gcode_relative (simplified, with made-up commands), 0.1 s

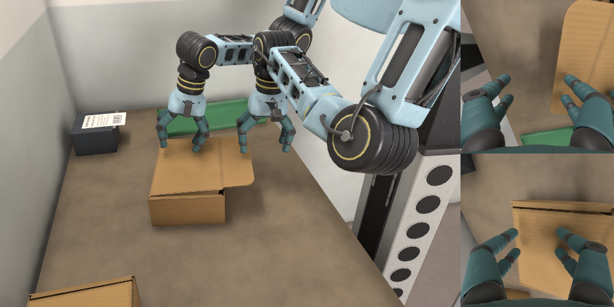R 454 -45 108, 24 0 -97, -97 -1 -24, 57, tips 18 -37 131, 19 37 131, -19 37 131, -19 -37 131. L 261 -4 115, 5 0 -100, 100 1 5, 81, tips 19 49 131, 19 -48 131, -19 -48 131, -19 48 131. Base. Camera 393 693 554, -7 -83 -55, -100 8 -1

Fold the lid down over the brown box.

T1 G91 G1 X16.2 Y7.4 Z6.4 A0.0 B-0.5 C-0.2 S57.4
T1 M100 (middle) 0.0 -0.7 0.9
T2 G91 G1 X0.0 Y2.6 Z-6.0 A0.1 B0.5 C-0.1 S80.9
